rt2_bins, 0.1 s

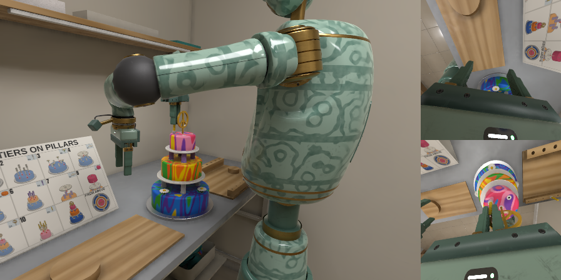R 424 -80 1145, 0 0 -100, -28 -96 0, 8. L 485 168 1031, 1 2 -100, 76 -65 0, 76. Base. Camera 53 824 1292, 24 -95 -21, -96 -26 6

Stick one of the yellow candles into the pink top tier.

0 128 128 128 128 128 130 200 128 128 128 128 128 128 80 128 128 128
